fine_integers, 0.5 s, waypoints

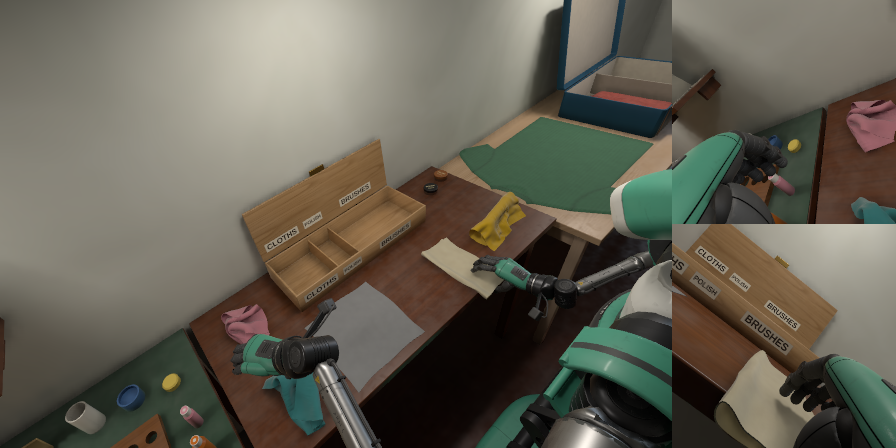R 430 -128 796, 65 7 -76, 76 8 65, 65, tips 15 8 124, 21 88 125, 4 88 125, -12 87 122, -28 89 109. L 522 539 1028, 22 12 -97, -85 -46 -25, 79, tips 15 1 125, 21 -94 126, 3 -94 125, -13 -94 122, -28 -96 107. Base. Camera 98 566 1692, 65 -40 -65, -62 -77 -15
43007,-12833,79618,17281,19160,7074,6509,1513,768,12438,2054,8765,12528,412,8790,12531,-1249,8684,12179,-2789,8919,10903,52197,53852,102763,-25000,14993,-1913,7938,1484,60,12452,2136,-9383,12553,349,-9372,12518,-1263,-9438,12157,-2810,-9585,10670,0,0,0

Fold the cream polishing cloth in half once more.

42664,-12812,79978,17278,19160,7072,5227,1513,1920,12444,2050,8040,12527,411,8355,12533,-1245,8091,12178,-2773,8209,10921,52189,53838,102776,-25001,14993,-1913,7917,1490,53,12455,2131,-9403,12550,353,-9392,12519,-1259,-9458,12155,-2803,-9604,10684,6,-4,0
